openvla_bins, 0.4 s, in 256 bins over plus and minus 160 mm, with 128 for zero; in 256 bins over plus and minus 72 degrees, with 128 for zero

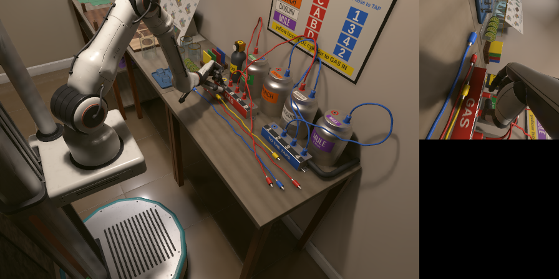R 75 -273 1359, 84 24 49, -13 -78 61, 12, tips 23 43 154, 25 90 157, 9 63 95, -14 59 83, -31 57 75. Base. Camera 866, 2 -69 -72

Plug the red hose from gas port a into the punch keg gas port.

96 162 72 138 111 177 24 129 128 128 128 128 128 128 127 134 128 128 132 129 128 131 128 128 128
